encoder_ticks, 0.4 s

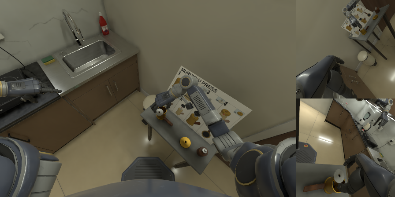R joints 36 33 -59 82 65 -89 -78, 429 -75 135, 3 3 -100, -22 98 2, 57, tips 15 11 125, 24 83 125, 6 83 125, -9 40 66, -22 39 60. L joints 86 59 -54 71 93 -96 -91, 421 491 284, 28 -1 -96, -43 89 -14, 72, tips 15 12 123, 15 -105 124, 6 -44 75, -9 -40 67, -22 -39 60. Torso joints 705. Base. Head 0 57. Camera 103 2 762, 54 0 -84, 0 -100 0
2459,2420,1374,2978,2788,1038,1164,57,15,11,125,24,83,125,6,83,125,-9,40,66,-22,39,60,3029,2714,1430,2855,3105,959,1016,72,15,12,123,15,-105,124,6,-44,75,-9,-40,67,-22,-39,60,705,0,0,2048,2049,2700

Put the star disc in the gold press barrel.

2390,2477,1375,2869,2847,1009,1044,57,15,11,125,24,83,125,6,83,125,-9,40,66,-21,39,60,3029,2714,1431,2855,3105,959,1017,72,15,12,123,15,-106,124,6,-43,74,-10,-40,67,-21,-39,60,705,0,0,2048,2049,2699
